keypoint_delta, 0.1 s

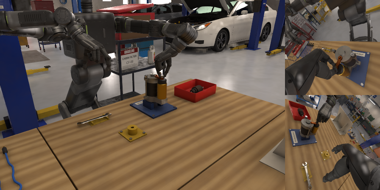R -199 231 870, 0 100 0, 97 0 -23, 92, tips 15 -7 124, 24 100 125, 6 100 125, -10 40 66, -22 39 59. L 91 308 988, -1 100 1, 100 1 -3, 2, tips 16 -35 124, 16 -58 126, 7 -45 62, -10 -42 56, -22 -42 51. Base. Camera 1312, -1 39 92, 100 2 0

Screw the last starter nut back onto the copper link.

R501500500t500500500i500500500m500500500r500500500l500500500 L500501500505501501496501502t500501500i500498500m500500500r500500500l501501501 B500500500
